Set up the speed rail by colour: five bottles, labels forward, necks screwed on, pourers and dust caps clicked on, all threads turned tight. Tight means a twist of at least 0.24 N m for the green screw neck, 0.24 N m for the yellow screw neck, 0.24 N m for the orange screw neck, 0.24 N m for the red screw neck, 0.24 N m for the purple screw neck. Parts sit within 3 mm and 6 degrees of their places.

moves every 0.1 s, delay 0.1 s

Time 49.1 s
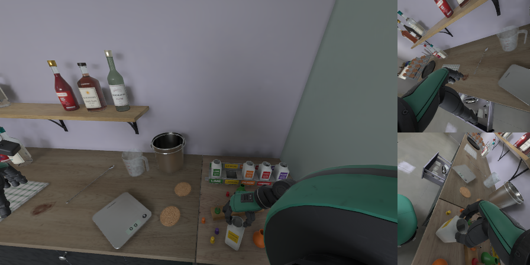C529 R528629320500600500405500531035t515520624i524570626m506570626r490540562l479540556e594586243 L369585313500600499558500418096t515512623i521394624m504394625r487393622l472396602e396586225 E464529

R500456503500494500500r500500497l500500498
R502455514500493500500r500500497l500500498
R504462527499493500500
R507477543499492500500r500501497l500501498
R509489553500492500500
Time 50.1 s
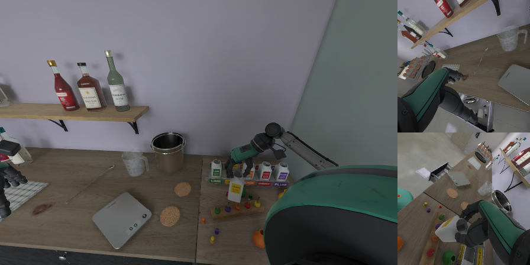C529 R535609360500600499400500505035t515520624i524570625m506570626r490542556l478542551e596575290 L369585313500600499558500418096t515512623i521394624m504394625r487393622l472396602e396586225 E464529

R509498555501492500500
R508498545501494500500e489462539
R507499534501496500500e489472527
R507500528501497500500e484492521
R506499527501496500500
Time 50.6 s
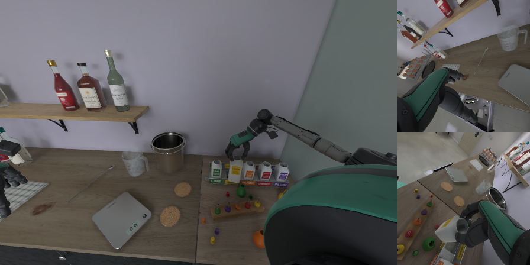C529 R540608382500600499400500495035t515520624i524570625m506570626r490542556l478542551e590561309 L369586313500600499558500418096t515512623i521394624m504394625r487393622l472396602e396586225 E464529

R505501529501495500500
R505503534501495500500
R503511530500495500500
R500521518500495500500
R499525506501495499500
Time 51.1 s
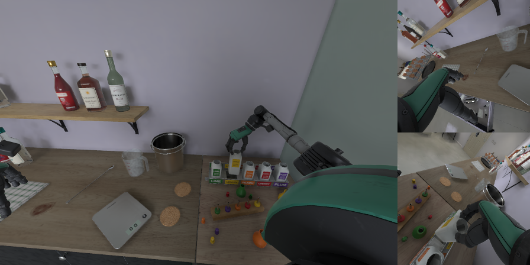C529 R542613396499600499401499486035t515520624i524570625m506570626r490542556l478542551e572566321 L369586313500600499558500418096t515512623i521394624m504394625r487393622l472396602e396586225 E464529

R500519501501497499500
R500510500
hold
hold
hold
hold
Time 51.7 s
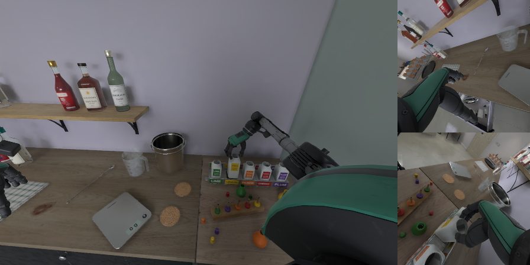C529 R542618397500600500401500483035t515520624i524570625m506570626r490542556l478542551e569567322 L369586313500600499558500418096t515512623i521394624m504394625r487393622l472396602e396586225 E464529

hold
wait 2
R500502502501500500500
R499505504502499501500
R498507504503499501500
R499508503503499500500
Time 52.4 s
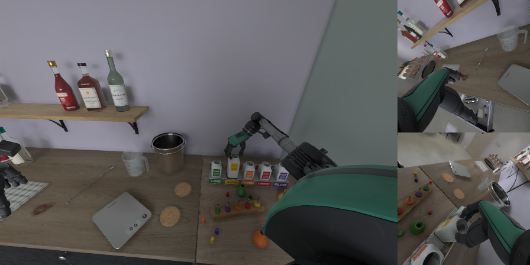C529 R541620398499600502402500483035t515520624i524570625m506570626r490542556l478542551e568567323 L369586313500600499558500418096t515512623i521394624m504394625r487393622l472396602e396586225 E464529

R500509501
R500510500
R500510500
R500510500
hold
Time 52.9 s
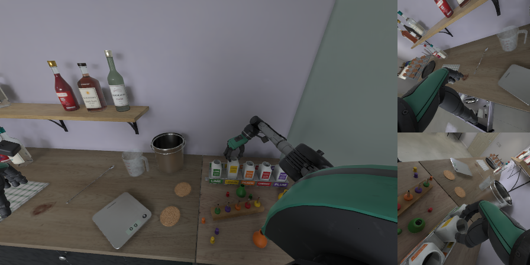C529 R541625399500600504402500482035t515520624i524570625m506570626r490542556l478542551e566569323 L369585313500600499558500418096t515512623i521394624m504394625r487393622l472396602e396586225 E464529

R500502500
hold
hold
R500502499
R500506500
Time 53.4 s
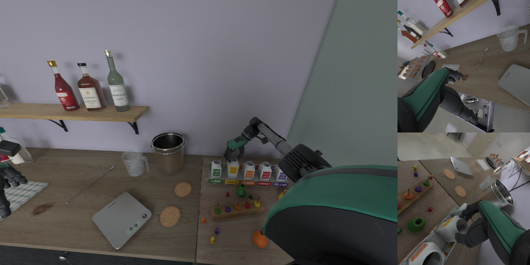C529 R541626399500600504402500482035t515520624i524570625m506570626r490542556l478542551e566569323 L369585313500600499558500418096t515512623i521394624m504394625r487393622l472396602e396586225 E464529

R500510500
R499512500
R500511499
R500508500t500509498i500496499m500495498r500501500
Rt500503500i500499500m500498500
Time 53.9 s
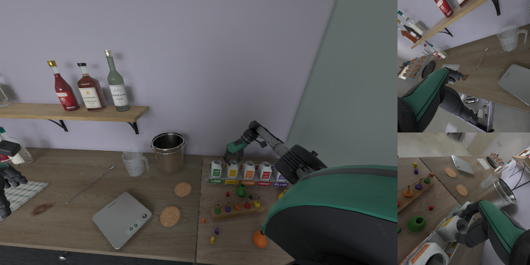C529 R541631399500600504402500482035t515520624i524570625m506570626r490542556l478542551e563570324 L369586313500600499558500418096t515512623i521394624m504394625r487393622l472396602e396586225 E464529

R500500500t500499500i500501500m500501500r500499500
Rt500499500m500502500r500499500
R500498500t500499500i500502500m500502500
R500492500t500498500i500503500m500503500
R500485499t501500500i499500500m500500499
R502480496499501500500t500501500i499500500m500501500r500500502l500499501
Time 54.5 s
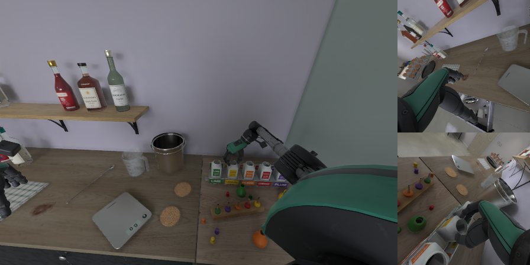C529 R541629399500600504402500482041t515517625i524573625m506573626r490541556l478542551e565570323 L369586313500600499558500418096t515512623i521394624m504394625r487393622l472396602e396586225 E464529

R504481492t500503500r500499504l501498503
R509495481499502500500i500501500l501498505
R514510470499503500500r500499506l500500504e543502472
R517518464t500501500l500500502e546494469
R516518463499502501500r500500504l500500502e542486471
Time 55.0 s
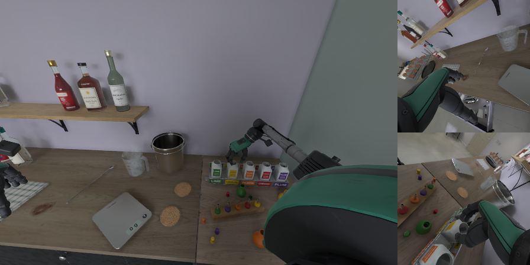C529 R545627389500600502401501485039t515520625i523573625m506573626r490540563l478540556e582569313 L369586313500600499558500418096t515512623i521394624m504394625r487393622l472396602e396586225 E464529

R514522466499502501500
R510529474498503500500r500500502l500500502
R507533483r500500501
R503530492499502500500
R501520498
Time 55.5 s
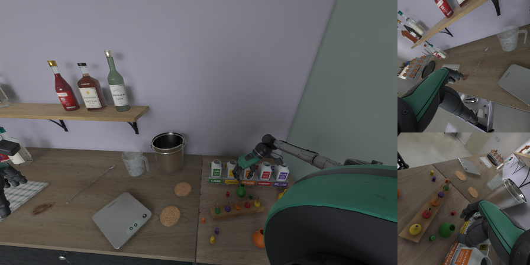C529 R551641376500600500401500489038t515520625i523573625m506573626r490540566l478540559e590569305 L369585313500600499558500418096t515512623i521394624m504394625r487393622l472396602e396586226 E464529

R500510499l501499501
hold
hold
hold
R500503500
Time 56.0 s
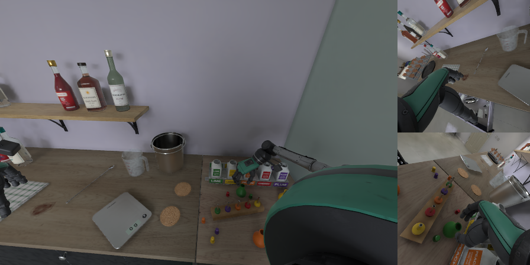C529 R551645376500600500401500490038t515520625i523573625m506573626r490540566l479539560e589570305 L369585313500600499558500418096t515512623i521394624m504394625r487393622l472396602e396586225 E464529

R501507500
R501512500499500500500
R501515500t500503500i500497500m500497500
R500513500t500505500i500495500m500494500
R500510499t499505500i500495500
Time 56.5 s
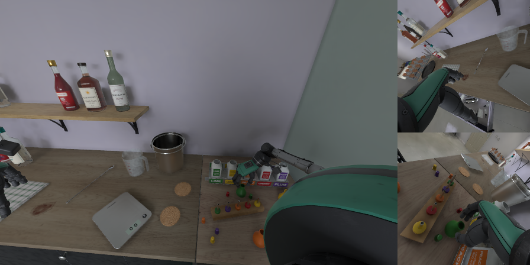C529 R551650376500600499401500490035t516522625i523571625m506572626r490540566l479539560e586574305 L369585313500600499558500418096t515512623i521394624m504394625r487393622l472396602e396586225 E464529

Rt499505500i500495500m501494500
Rt500505500i500495500m501494500
Rt500505500i500495500m500494500
Rt500505500i500495500m500494500
Rt500500499i500495500m500499499
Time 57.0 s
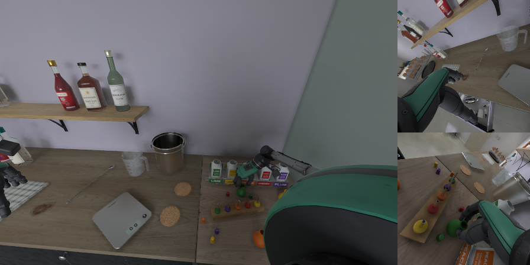C529 R551652375500600500401500490020t515528625i523563626m506563626r490540566l479539560e586575305 L369585313500600499558500418096t515512623i521394624m504394625r487393622l472396602e396586225 E464529

R500500500i500494500
Rt500508498i500498499m500495498
R500499500t501515497i499497498m499492498r500500497l500500498
R500493500l501500497
R500483500r500500497
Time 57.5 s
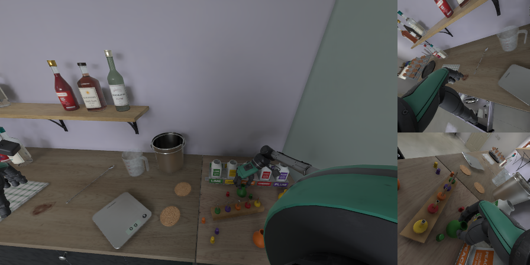C529 R551651375500600500401500490018t515529624i524561625m506562626r490540564l479539558e587574305 L369585313500600499558500418096t515512623i521394624m504394625r487393622l472396602e396586225 E464529

R500468500t501511497i499495498m500493497r500500497l501500497
R500456500r500500497e517468498
R499447501
R496445503t501513497m500492497r500500497l500500498
R487448509t501514497i500495499l500500498
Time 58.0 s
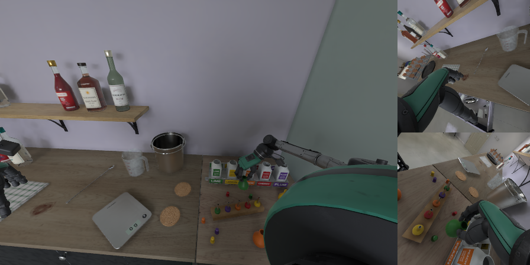C529 R551632376500600500401500490018t515529624i523561625m506562626r490540561l479539555e594560305 L369585313500600499558500418096t515512623i521394624m504394625r487393622l472396602e396586225 E464529

R480454515t501515496i499494499r500501497l500501498
R477466519500500501500t501516495i499493498m499491496
R476480519l500501499e480521514
R475487518r499501499l500501499e474528516
R471488522t501513496i499495498e466525521
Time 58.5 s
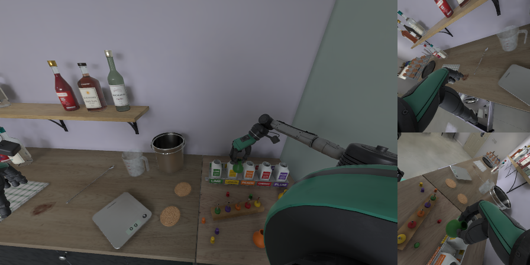C529 R541614384500600500401500490017t515530624i524561625m506561626r490540557l479540552e586563312 L369585313500600499558500418096t515512623i521394624m504394625r487393622l472396602e396586225 E464529

R464487528500500500500t500511497i499496499m500493497r500501499l500501499
R460487531t500512497i499495499r500502499
R461487529t500514497m500492497
R470495522t500515496i499493498m500491496
R482507513t501516496
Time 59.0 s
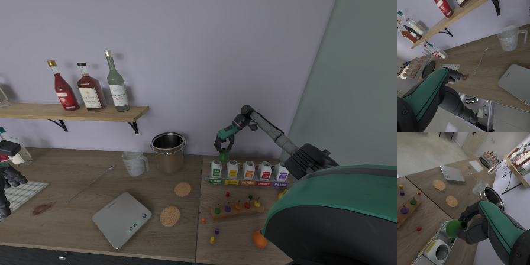C529 R523608398500600499401500490017t515529625i523561626m506561626r490543556l478541551e564567325 L369586313500600499558500418096t515512623i521394624m504394625r487393622l472396602e396586225 E464529

R494515505
R499515501
R501509501
hold
hold
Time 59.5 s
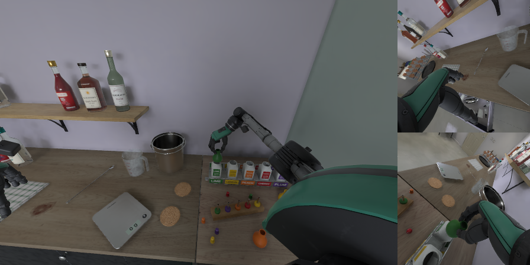C529 R520614400500600500401500490017t515529625i523561625m506561626r490543556l478541551e560568326 L369585313500600499558500418096t515512623i521394624m504394625r487393622l472396602e396586225 E464529

hold
hold
R500503499t501520493i499491497m500488495
R500507498501500500500t501521493
R499511499t501522493
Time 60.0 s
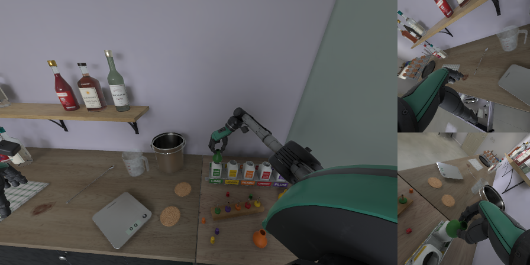C529 R520615400500600500401500490017t515530625i524561625m507561626r490543556l478541551e560569325 L369585313500600499558500418096t515512623i521394624m504394625r487393622l472396602e396586225 E464529

R500511500m499487494
R500511499
R500509499500502500500
R500505500500513500500
R500502501500527499500
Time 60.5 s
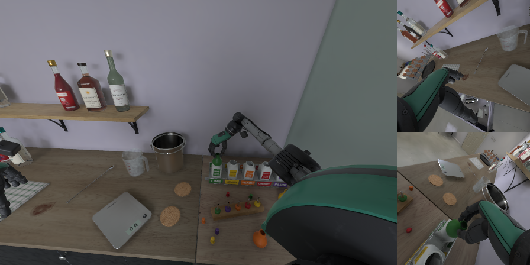C529 R519619400500600501400500493016t515530625i524561625m507561626r490543556l478541551e562571324 L369585313500600499558500418096t515512623i521394624m504394625r487393622l472396602e396586225 E464529

R501502500500541499500
R501502500500551500500
R500503500501554500500t503521493e538499475
R498503500501553501500e518513479
R499503500501553501500e502523483
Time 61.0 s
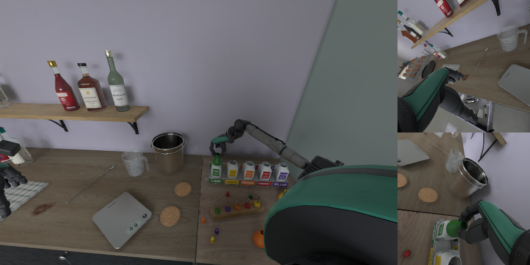C529 R519620400501600500424501565016t514530625i524560625m507561626r490543556l478541551e579575312 L369585313500600499558500418096t515512623i521394624m504394625r487393622l472396602e396586226 E464529

R500502501500554500500
R500502501500555499500
R500503501500556499500t505522493i498492497
R501502501500557500500
R501502501500557500500
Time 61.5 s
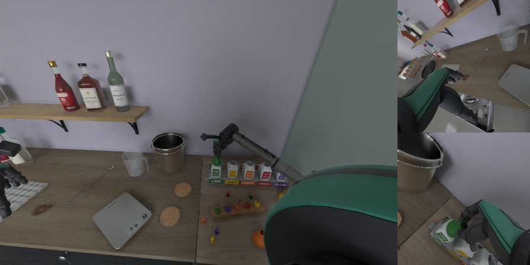C529 R519620401501600500510500599016t514529625i524560625m507561625r490543556l478541551e569585312 L369586313500600499558500418096t515512623i521394624m504394625r487393622l472396602e396586226 E464529

R501502501500557499500
R500502501500556498500
R500502500500549498500
R500502500500540499500t502519494i499493498m499490496
R500501500500525499500t501508498i499497499m500495498
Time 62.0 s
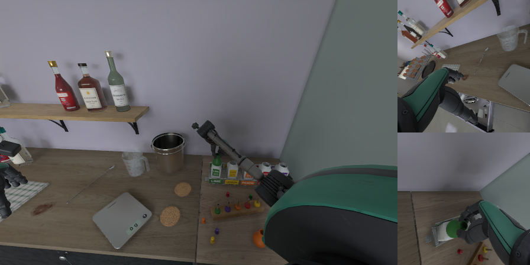C529 R520620401500600500586500551016t515529625i524560625m507561625r490543556l478541551e545587319 L369586313500600499558500418096t515512623i521394624m504394625r487393622l472396602e396586226 E464529

Rt500499500i500501500m501500500
R501501500500500500500t501499500i500501500m500501500
R500500500500495500500t501498500i500502500m500501500
R500500500500489500500t501498500i500502500m500502500
R500500500500482500500t500496500i500504500m500505500
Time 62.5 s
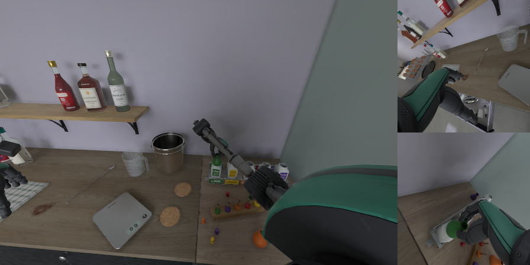C529 R520620401501600500591500542021t515526625i524563625m507563626r490543556l478541551e544587319 L369586313500600499558500418096t515512623i521394624m504394625r487393622l472396602e396586225 E464529

R501501500500476500500t500492499i500510500m500512499r500498503l501498503
R501501500500471500500t500488499i500515500m500515499r500498506l500498505
R501501500500462501500t500486500i500517500m500516500r500499504l500499504e541500489
R500501499500453501500r500500502l500500502
R501501499500448501500t500495500r500500502l500500502
